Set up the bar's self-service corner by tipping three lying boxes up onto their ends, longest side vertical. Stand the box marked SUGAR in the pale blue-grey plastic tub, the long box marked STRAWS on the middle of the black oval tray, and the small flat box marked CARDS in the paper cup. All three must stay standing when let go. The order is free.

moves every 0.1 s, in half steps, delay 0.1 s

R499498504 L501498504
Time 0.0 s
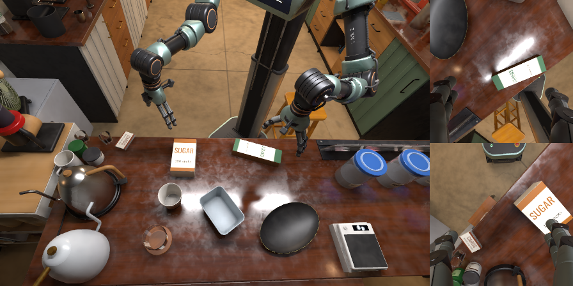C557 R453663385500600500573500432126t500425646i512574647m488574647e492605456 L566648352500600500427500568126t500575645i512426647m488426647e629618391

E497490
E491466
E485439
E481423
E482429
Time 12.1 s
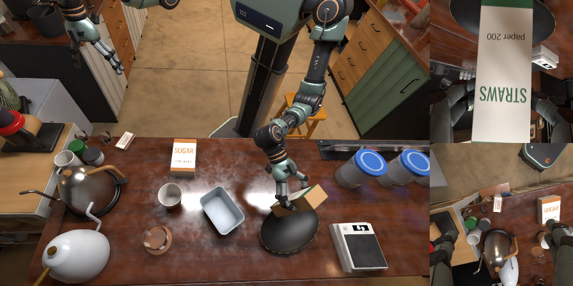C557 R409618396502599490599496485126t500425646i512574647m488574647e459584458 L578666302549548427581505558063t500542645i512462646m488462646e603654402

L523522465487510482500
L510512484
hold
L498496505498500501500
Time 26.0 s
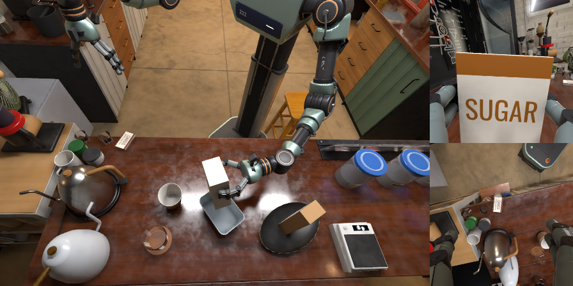C557 R409618396502599490599496485126t500425646i512574647m488574647e459584458 L512662316405501468468520593092t500556646i512447647m488447647e614651399

L529512458516470521500
L527516459516472521500
L521514468515478517500
hold
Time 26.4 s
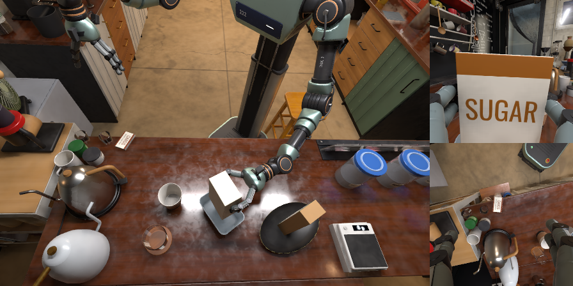C557 R409618396502599490599496485126t500425646i512574647m488574647e459584458 L518665306415493448448503585092t500556646i512447647m488447647e612652401

L502496499501496502500
hold
hold
L495524503500498500500
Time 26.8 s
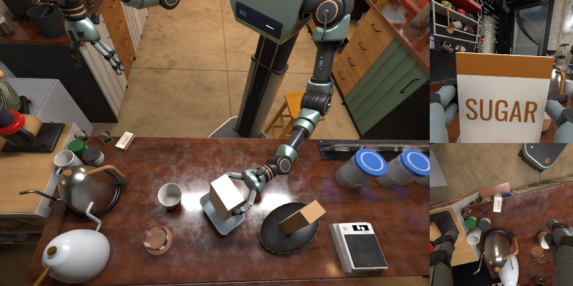C557 R409618396502599490599496485126t500425646i512574647m488574647e459584458 L519665304416492446446500584092t500556646i512447647m488447647e611653401

L490552502
L493566503
L497562503
L501556502
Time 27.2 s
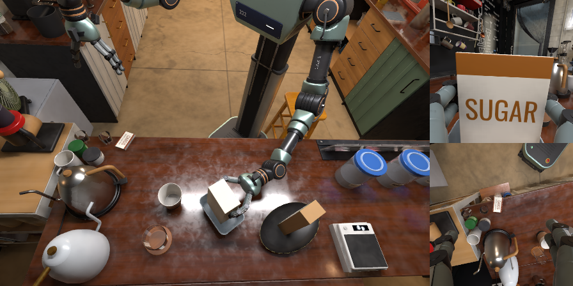C557 R409618396502599490599496485126t500425646i512574647m488574647e459584458 L517677304417492445445500583092t500556646i512447647m488447647e606653401

L502548504
L502538504
L499528503
L499512503
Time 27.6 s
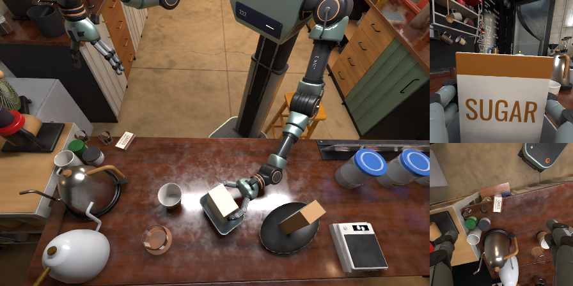C557 R409618396502599490599496485126t500425646i512574647m488574647e459584458 L517687304417492445445500583092t500556646i512447647m488447647e599652399

L502504504501500497500
hold
hold
L501498502500500500500t500477500
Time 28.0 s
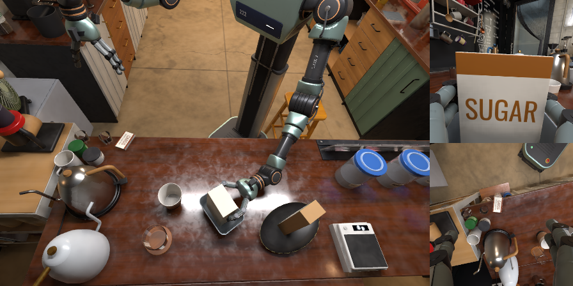C557 R409618396502599490599496485126t500425646i512574647m488574647e459584458 L517687304417492445445500584092t500556646i512447647m488447647e598652398

hold
hold
hold
L501496502
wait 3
Lt500478500
L502500504t500490501i500509501m500509501
L502504504t500501500i500499500m500499500
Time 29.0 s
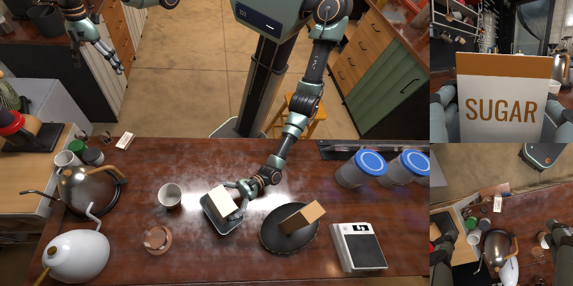C557 R409618396502599490599496485126t500425646i512574647m488574647e459584458 L517687304417492445445500584093t500556646i512447647m488447647e598652398

L502504504t500502500i500498500m500498500
L502504504501500497500t500502500i500498500m500498500
Lt500503500i500497500m500497500
Lt500507500i500492500m500492500
